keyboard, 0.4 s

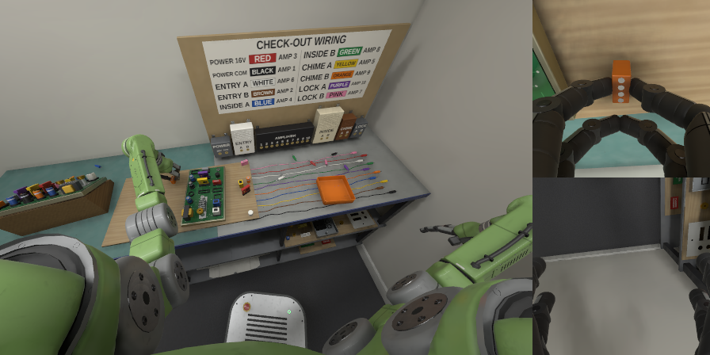R 565 586 162, 0 100 0, -12 0 99, 126, tips 18 -74 147, 18 74 147, -18 74 147, -18 -74 147. L -445 660 532, -1 96 28, -100 0 -4, 8, tips 18 12 145, 18 -13 145, -18 -6 142, -18 4 142. Base. Camera 713, 0 79 62, 100 0 0

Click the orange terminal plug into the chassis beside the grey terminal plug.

L> d26 r17 w15 q37 x8
